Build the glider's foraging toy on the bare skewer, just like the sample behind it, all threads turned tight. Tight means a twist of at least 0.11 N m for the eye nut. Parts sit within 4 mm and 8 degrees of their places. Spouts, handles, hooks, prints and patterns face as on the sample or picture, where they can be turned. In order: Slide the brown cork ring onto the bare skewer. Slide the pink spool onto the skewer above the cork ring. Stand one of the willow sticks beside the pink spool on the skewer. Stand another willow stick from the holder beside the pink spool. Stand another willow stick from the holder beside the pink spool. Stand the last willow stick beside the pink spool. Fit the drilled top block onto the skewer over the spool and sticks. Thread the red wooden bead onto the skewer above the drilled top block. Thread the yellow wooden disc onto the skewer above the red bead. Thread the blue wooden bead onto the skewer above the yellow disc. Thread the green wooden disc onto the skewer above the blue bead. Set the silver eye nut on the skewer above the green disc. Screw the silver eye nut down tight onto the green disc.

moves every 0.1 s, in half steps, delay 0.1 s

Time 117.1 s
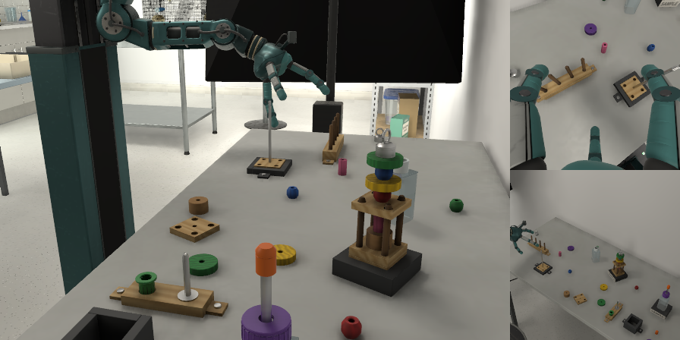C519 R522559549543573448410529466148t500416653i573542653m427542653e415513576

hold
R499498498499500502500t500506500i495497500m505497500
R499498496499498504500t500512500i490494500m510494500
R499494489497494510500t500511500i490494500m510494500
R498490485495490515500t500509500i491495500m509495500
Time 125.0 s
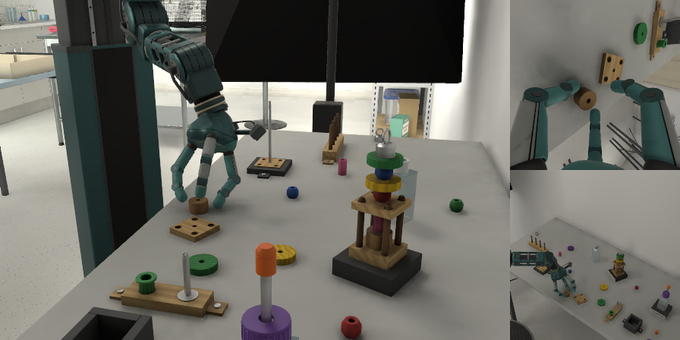C519 R475581461483579441422453459056t500464653i531518653m469518653e439513543

hold
R500502500
R500504500
hold
hold
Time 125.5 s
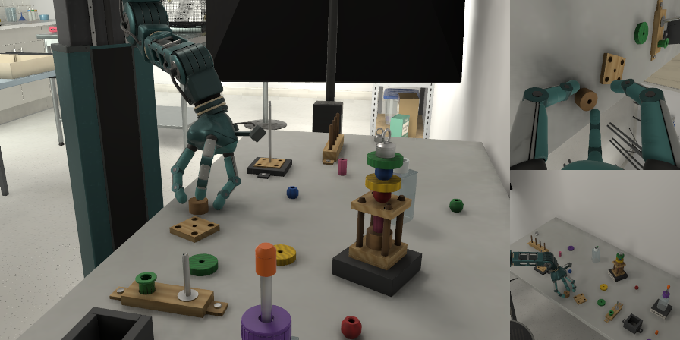C519 R475582461483579441422453459056t500464653i531518653m469518653e439513543

R500502500
R500504500
hold
Rt500499500
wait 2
R497504497t500505500i495497500m505497500
Rt500510500i490494500m510494500
R497504497t500502500i496497499m504497499
R497500497t500506498i491495497m509495497
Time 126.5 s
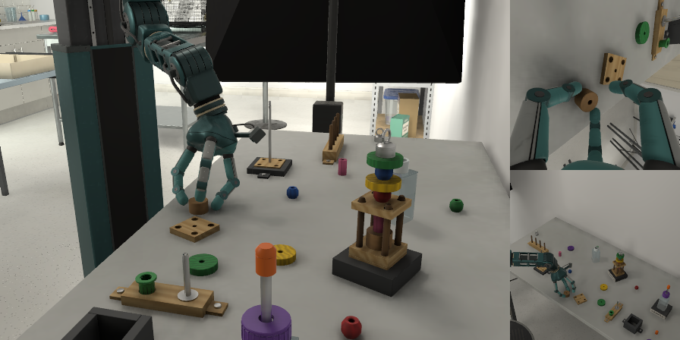C519 R475583460483579441422453459046t500470652i527516653m473516653e439513543

Rt500509497i489493495m512493495
R500498500m511494496
R500490500
R500474500i498499500
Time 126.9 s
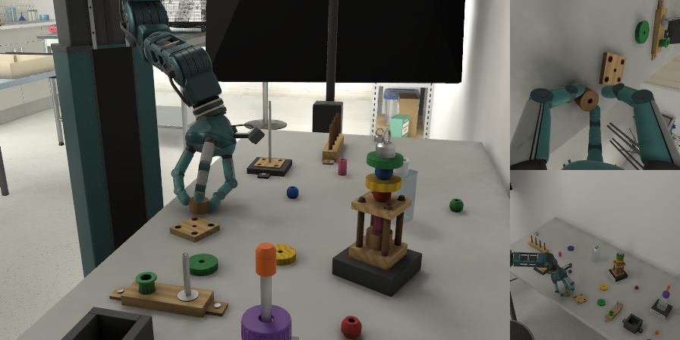C519 R475583460483579441422453459031t500473652i516509649m478513651e439513543

R501454504500496500500
R507438512500490500500
R522436538500484500500
R538442566499482502500
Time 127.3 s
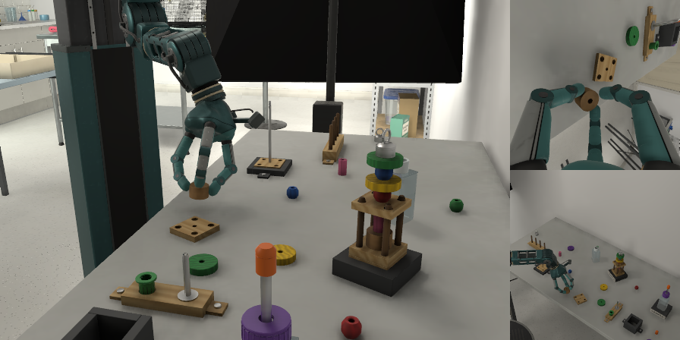C519 R475574461485579440423453457030t500473652i514508649m478513651e438513545

R546446581499480502500
R548448582500480500500
R548450582500480500500
R546450581500480500500
